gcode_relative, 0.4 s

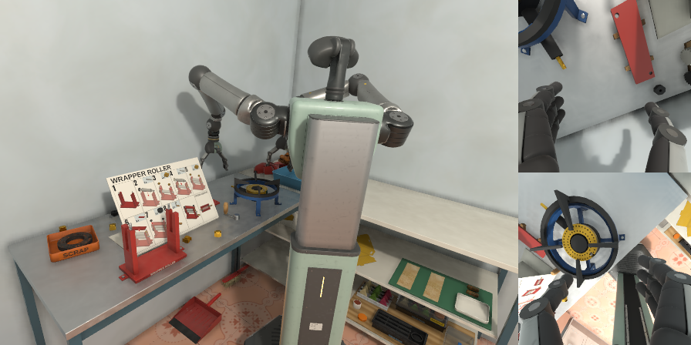R 374 154 230, -1 18 -98, 13 -98 -18, 96, tips 0 -57 145, 23 56 146, 0 56 147, -23 56 147. L 485 505 157, -1 0 -100, -40 92 0, 122, tips 0 71 145, 23 -69 146, 0 -69 147, -23 -69 147. Base. Camera -985 235 655, 94 1 -33, 3 -100 6

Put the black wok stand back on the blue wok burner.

T1 G91 G1 X-2.0 Y-2.0 Z4.3 A0.0 B0.0 C0.0 S95.8
T2 G91 G1 X0.2 Y0.4 Z-0.3 A0.0 B0.0 C0.0 S122.7
